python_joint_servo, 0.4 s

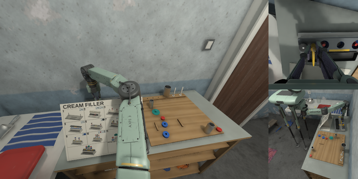R joints 13 104 -96 60 -76 93 37, 845 185 889, 0 -3 -100, 17 -99 3, 15. Torso joints 613. Base. Head -9 34. Camera 241 -14 1362, 82 -12 -55, -15 -99 0
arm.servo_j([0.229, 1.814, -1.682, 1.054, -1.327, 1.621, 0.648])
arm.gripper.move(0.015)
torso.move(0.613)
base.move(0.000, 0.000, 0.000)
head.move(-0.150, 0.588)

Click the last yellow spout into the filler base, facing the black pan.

arm.servo_j([0.224, 1.811, -1.688, 1.050, -1.329, 1.622, 0.646])
arm.gripper.move(0.000)
torso.move(0.612)
